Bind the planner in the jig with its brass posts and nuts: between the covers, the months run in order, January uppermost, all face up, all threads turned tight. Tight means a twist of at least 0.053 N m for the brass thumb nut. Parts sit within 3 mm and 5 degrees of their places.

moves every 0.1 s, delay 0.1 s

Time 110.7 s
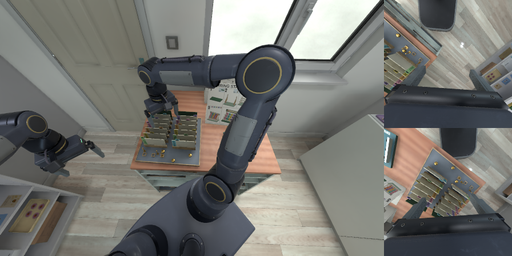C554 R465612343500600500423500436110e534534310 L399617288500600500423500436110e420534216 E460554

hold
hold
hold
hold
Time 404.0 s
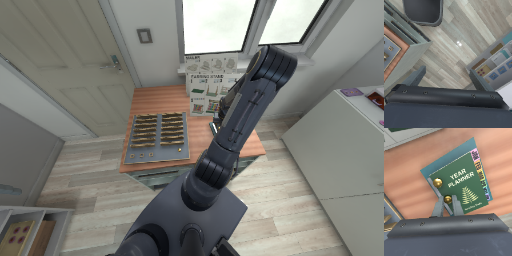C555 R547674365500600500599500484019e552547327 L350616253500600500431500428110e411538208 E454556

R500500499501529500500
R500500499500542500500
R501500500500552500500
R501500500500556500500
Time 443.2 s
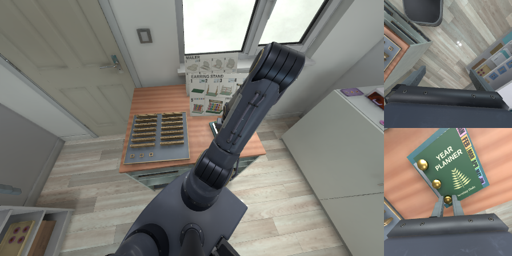C555 R550673354500600500597500476019e551543322 L350616253500600500431500428110e411538208 E454556

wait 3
R501500499500514500506
R501500499500529500500
R501500499500543500500
R501500499500552500500
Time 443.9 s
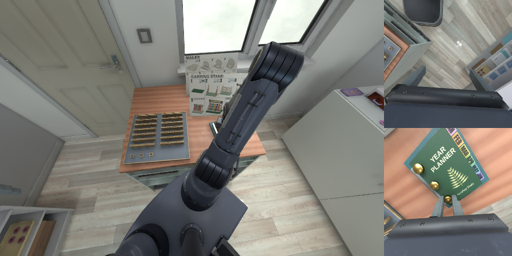C555 R550673354500600500590500457019e550543322 L350616253500600500431500428110e411538208 E454556

R500500499500556500500
R500500499499556500500
R500500499499556500500
R501500499500557500500
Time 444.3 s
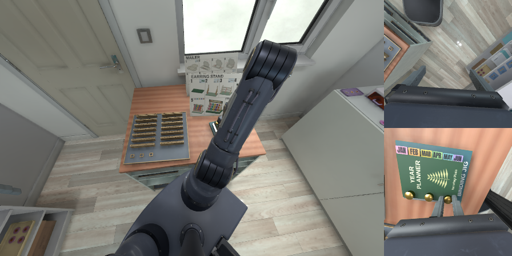C555 R550673354500600500535500406019e547543323 L350616253500600500431500428110e411538208 E454556

R501500499500556500500
R501500499500556500500
R500500499500556500500
R500500499500556500500
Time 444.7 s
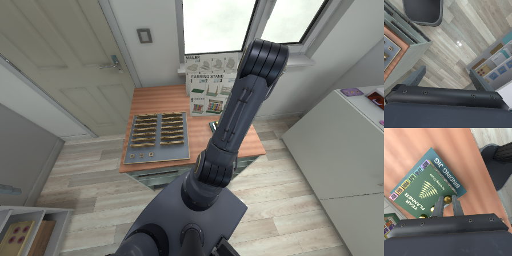C555 R550673354500600500454500411019e543542325 L350616253500600500431500428110e412537208 E454556

R500500499500556500500
R500500499500557500500
R500500499500556500500
R500500499500557500500e486501508
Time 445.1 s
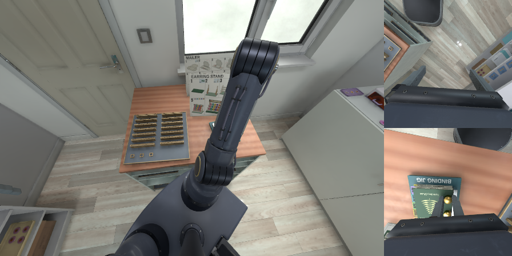C555 R550673354501600500404501473019e539542327 L350616253500600500431500428110e412537208 E454556

R501500499500557501500
R501500500500555501500
R501500499500556500500
R500500499500557499500
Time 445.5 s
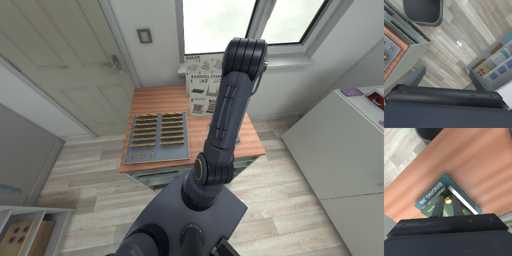C555 R550674354500600500415500552019e534543329 L350616253500600500431500428110e412538208 E454556

R500500499500556500500
R501500500500556500500
R501500500500556500500
R501500500500555500500
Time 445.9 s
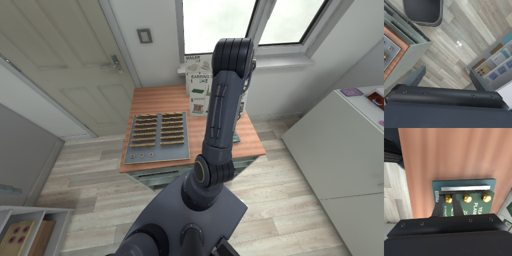C555 R550674354500600499481501598019e527544332 L350616253500600500431500428110e412538208 E454556

R501500499501556499500
R501500499501556499500e476507509
R501500499500556499500
R501500500500556500500
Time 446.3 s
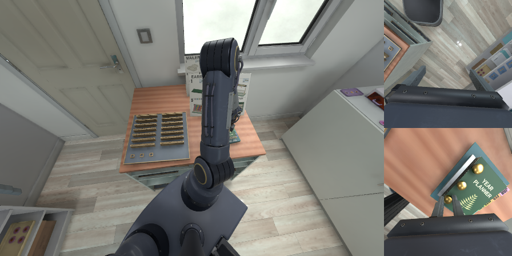C555 R550674354500600500559500581019e519546335 L350616253500600500431500428110e412537208 E454556

R501500500500557500500
R501500499500557499500
R501500499500556499500
R501500499500554499500
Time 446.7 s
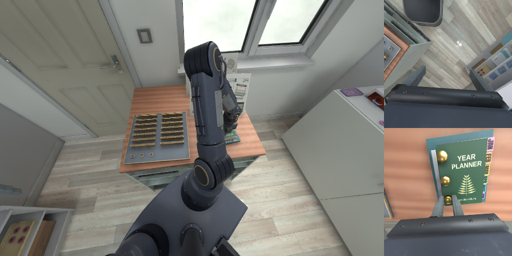C555 R550674354499600500599501511019e509550339 L350616253500600500431500428110e412537208 E454556

R501500499500548500500
R501500499500536500500
R501500499500521500500
hold
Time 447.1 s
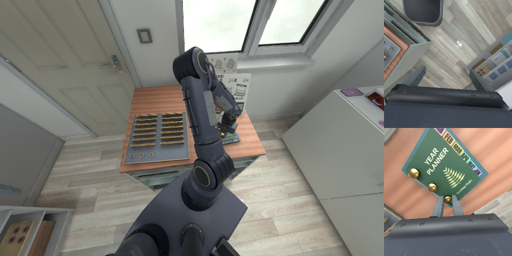C555 R550674354499600500584501446019e501555342 L350616253500600500431500428110e412537208 E454556

hold
R501500499500500500510
hold
hold
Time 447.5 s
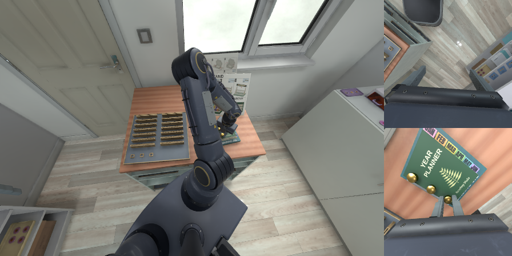C555 R550674354499600500581501441019e501556343 L350616253500600500431500428110e412537208 E454556

hold
R500500499500498499500
R500499499500487500500
R500499499500474500500
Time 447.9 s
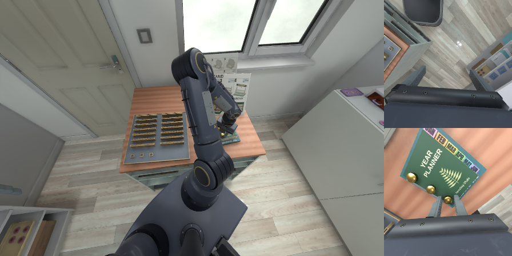C555 R550674354500600500582500443029e501556342 L350616253500600500431500428110e412537208 E454556

R501499500500461500500
R500500499500454500500
R500500500500449500500
R501499499500448500500
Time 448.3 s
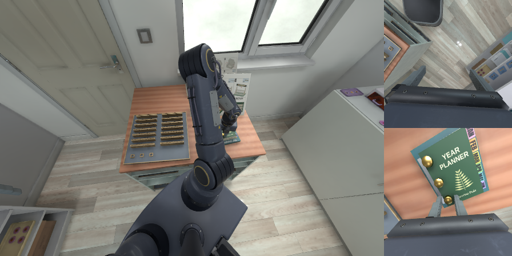C555 R550674354500600500600500498029e506552340 L350616253500600500431500428110e412537208 E454556

R501499499500448500500
R501499499500449500500
R500500500500448501500
R500500499500447501500
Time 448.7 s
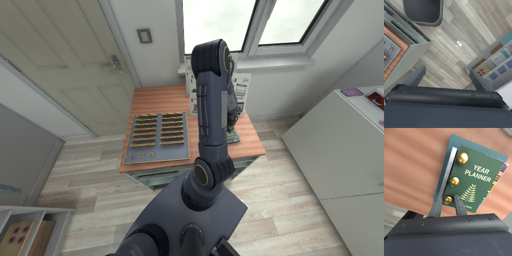C555 R550674354500600500580500560029e515547337 L350616253500600500431500428110e412537208 E454556

R501499499500449500500
R501499499500448500500
R500499499500448500500
R500499499500449500500
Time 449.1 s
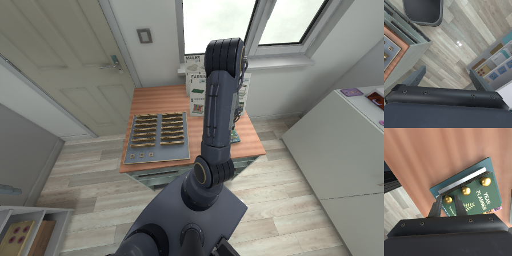C555 R550674354500600499507501600029e524544334 L350616253500600500431500428110e412537208 E454556

R500500499500449500500
R501500500500448501500
R501500499500449501500
R501499499500448500500
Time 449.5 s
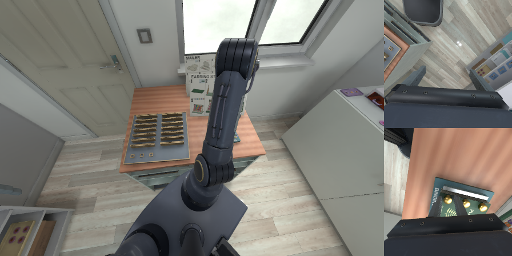C555 R550674354500600500437500577029e530543331 L350616253500600500431500428110e412538208 E454556

R500499499500449500500
R500499499500450500500
R501499499500457500500
R500500499500467500500
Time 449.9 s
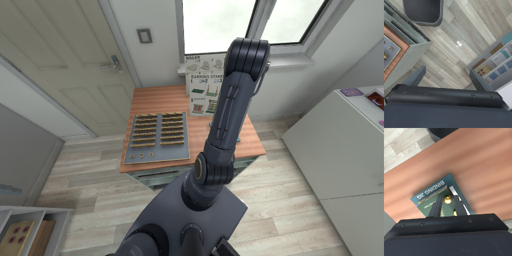C555 R550674354500600500401500515029e536542328 L350616253500600500431500428110e412538208 E454556

R500500500500481500500
hold
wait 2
R501499499500500500470
hold
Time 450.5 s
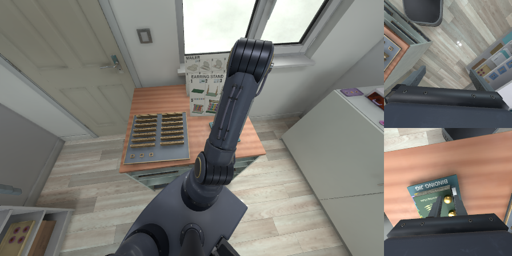C555 R550674354501600500400501491029e537542328 L350616253500600500431500428110e412538208 E454556

hold
hold
R500500499
hold
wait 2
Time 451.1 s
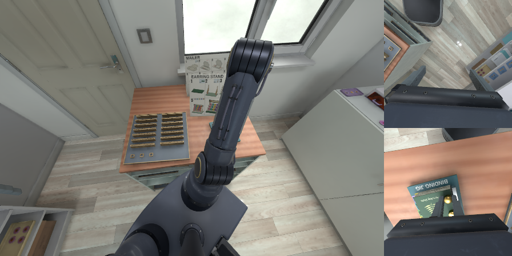C555 R550674354501600500400501491019e537542328 L350616253500600500431500428110e412538208 E454556

R500500499500513501506
R500500499500528501500
R500500499500542500500
R500500499500550500500
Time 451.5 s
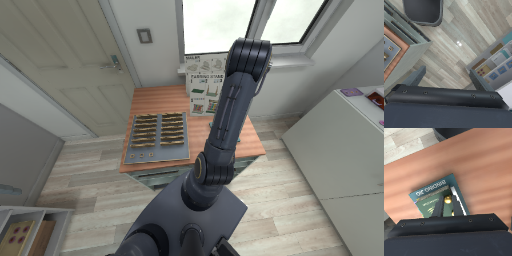C555 R550674354500600500402500518019e536542328 L350616253500600500431500428110e411538208 E454556

R500500499500554500500
R500500499500555500500
R500500499500554500500
R500500499500554500500
